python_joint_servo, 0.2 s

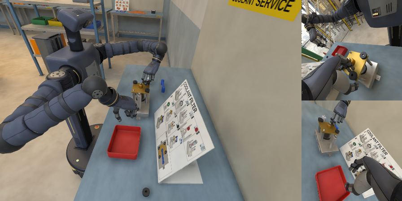R joints 88 85 -60 114 109 -80 -10, 427 -336 1044, -1 0 -100, 73 69 0, 38, tips 15 20 124, 23 73 125, 6 73 126, -10 40 66, -22 39 59. L joints 95 32 -78 91 125 -83 -55, 466 47 1002, 0 0 -100, 45 89 0, 39, tips 15 -20 124, 24 -73 125, 6 -74 126, -10 -40 66, -21 -39 59. Torso joints 591. Base. Camera 572 -768 1497, -7 78 -62, 99 15 6
right.servo_j([1.540, 1.475, -1.042, 1.995, 1.907, -1.391, -0.171])
right.gripper.move(0.038)
right.move_thumb(0.015, 0.020, 0.124)
right.move_index(0.023, 0.073, 0.125)
right.move_middle(0.006, 0.073, 0.126)
right.move_ring(-0.010, 0.040, 0.066)
right.move_little(-0.022, 0.039, 0.059)
left.servo_j([1.653, 0.558, -1.365, 1.587, 2.180, -1.447, -0.960])
left.gripper.move(0.039)
left.move_thumb(0.015, -0.020, 0.124)
left.move_index(0.024, -0.073, 0.125)
left.move_middle(0.006, -0.074, 0.126)
left.move_ring(-0.010, -0.040, 0.066)
left.move_little(-0.021, -0.039, 0.059)
torso.move(0.591)
base.move(0.000, 0.000, 0.000)

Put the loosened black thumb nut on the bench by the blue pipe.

right.servo_j([1.539, 1.475, -1.042, 1.997, 1.906, -1.390, -0.169])
right.move_middle(0.006, 0.074, 0.125)
right.move_ring(-0.010, 0.040, 0.065)
right.move_little(-0.021, 0.039, 0.059)
left.servo_j([1.653, 0.560, -1.365, 1.590, 2.181, -1.446, -0.959])
left.gripper.move(0.038)
left.move_thumb(0.014, -0.020, 0.124)
left.move_index(0.024, -0.072, 0.125)
left.move_middle(0.006, -0.074, 0.125)
left.move_ring(-0.010, -0.040, 0.067)
